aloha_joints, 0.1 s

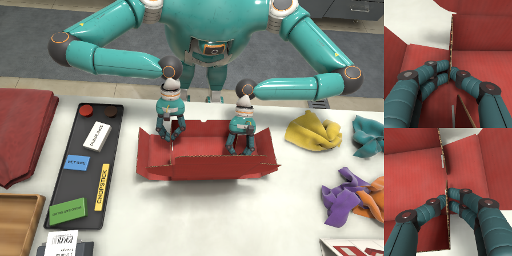R joints 106 68 -67 131 -118 87 -1, 514 -134 65, 52 2 -85, -1 -100 -3, 0, tips 0 -8 145, 12 6 146, -12 6 147. L joints 107 60 -84 128 -151 85 11, 569 106 34, 79 0 -62, 0 -100 1, 0, tips 0 8 145, 12 -5 145, -12 -5 146. Torso joints 350. Base. Camera 807 -104 742, -44 6 -90, -2 100 7
[1.864, 1.041, -1.464, 2.235, -2.628, 1.491, 0.193, 0.00, 0.000, 0.008, 0.145, 0.012, -0.005, 0.145, -0.012, -0.005, 0.146, 1.848, 1.186, -1.171, 2.283, -2.062, 1.523, -0.014, 0.00, 0.000, -0.008, 0.145, 0.012, 0.006, 0.146, -0.012, 0.006, 0.147, 0.350, 0.000, 0.000, 0.000]

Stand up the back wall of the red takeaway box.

[1.903, 1.065, -1.414, 2.177, -2.433, 1.428, 0.106, 0.00, 0.000, -0.008, 0.136, 0.012, 0.005, 0.140, -0.012, 0.010, 0.139, 1.859, 1.170, -1.161, 2.203, -1.970, 1.514, -0.084, 0.00, 0.000, 0.009, 0.135, 0.012, -0.006, 0.139, -0.012, -0.011, 0.139, 0.350, 0.000, 0.000, 0.000]
